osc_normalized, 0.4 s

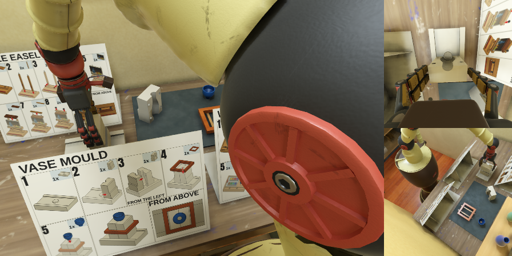R 656 250 138, 0 0 -100, 100 -9 0, 108. Base. Camera 120 145 674, 61 -26 -75, -35 -94 4

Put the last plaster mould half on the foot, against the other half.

[0.109, -0.178, 0.344, -0.002, -0.002, -0.156, -0.86, 0.000, 0.000, 0.000]
